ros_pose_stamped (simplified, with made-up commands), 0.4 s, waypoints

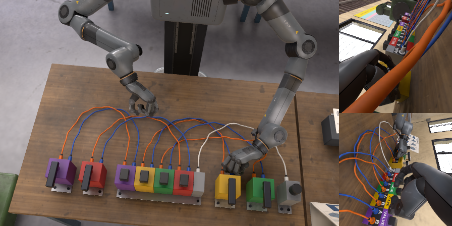R 510 -128 169, 69 -8 -72, 15 99 4, 10, tips 17 28 108, 26 65 109, 6 44 75, -13 41 66. L 657 227 44, 69 -22 -68, -20 86 -48, 3, tips 14 -32 108, 25 -58 108, 6 -45 63, -14 -43 57. Base. Camera 986 -4 1234, -43 -2 -90, -10 100 2
right_pose: {position: {x: 0.5103, y: -0.1282, z: 0.1690}, orientation: {x: 0.077, y: 0.925, z: -0.010, w: 0.372}}
right_gripper: {position: 0.0100}
right_thumb: {thumb_x: 0.0174, thumb_y: 0.0279, thumb_z: 0.1078}
right_index: {index_x: 0.0256, index_y: 0.0647, index_z: 0.1087}
right_middle: {middle_x: 0.0056, middle_y: 0.0441, middle_z: 0.0745}
right_ring: {ring_x: -0.0132, ring_y: 0.0407, ring_z: 0.0664}
left_pose: {position: {x: 0.6572, y: 0.2268, z: 0.0438}, orientation: {x: -0.184, y: 0.899, z: -0.195, w: 0.346}}
left_gripper: {position: 0.0026}
left_thumb: {thumb_x: 0.0143, thumb_y: -0.0324, thumb_z: 0.1085}
left_index: {index_x: 0.0250, index_y: -0.0580, index_z: 0.1076}
left_middle: {middle_x: 0.0056, middle_y: -0.0452, middle_z: 0.0635}
left_ring: {ring_x: -0.0135, ring_y: -0.0428, ring_z: 0.0567}
base: {forward: 0.0000, left: 0.0000, turn_left: 0.000}

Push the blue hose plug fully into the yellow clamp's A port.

right_pose: {position: {x: 0.5103, y: -0.1284, z: 0.1690}, orientation: {x: 0.077, y: 0.925, z: -0.010, w: 0.372}}
right_gripper: {position: 0.0098}
right_thumb: {thumb_x: 0.0174, thumb_y: 0.0278, thumb_z: 0.1079}
right_index: {index_x: 0.0255, index_y: 0.0647, index_z: 0.1090}
right_middle: {middle_x: 0.0056, middle_y: 0.0440, middle_z: 0.0738}
right_ring: {ring_x: -0.0133, ring_y: 0.0403, ring_z: 0.0662}
left_pose: {position: {x: 0.6490, y: 0.2267, z: 0.0410}, orientation: {x: -0.173, y: 0.901, z: -0.199, w: 0.343}}
left_gripper: {position: 0.0122}
left_thumb: {thumb_x: 0.0164, thumb_y: -0.0267, thumb_z: 0.1072}
left_index: {index_x: 0.0251, index_y: -0.0639, index_z: 0.1085}
left_middle: {middle_x: 0.0056, middle_y: -0.0452, middle_z: 0.0698}
left_ring: {ring_x: -0.0135, ring_y: -0.0405, ring_z: 0.0630}
base: {forward: -0.0001, left: 0.0000, turn_left: 0.001}
